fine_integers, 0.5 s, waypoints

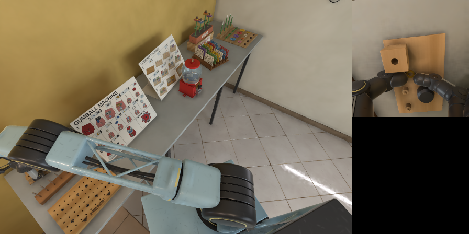R 589 721 11, 0 0 -100, 98 21 0, 9, tips 0 -17 157, 30 123 158, 0 15 159, -30 119 162. Base. Camera 9 175 919, 56 -23 -80, -38 -93 0
58896,72067,1076,-19688,-24433,21,879,0,-1698,15729,3034,12320,15841,0,1511,15935,-3034,11877,16213,0,0,0

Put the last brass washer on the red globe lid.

58866,71979,1042,-19698,-24438,26,0,0,-1456,15637,3034,11681,16374,0,978,15757,-3034,11653,16347,-7,1,-1
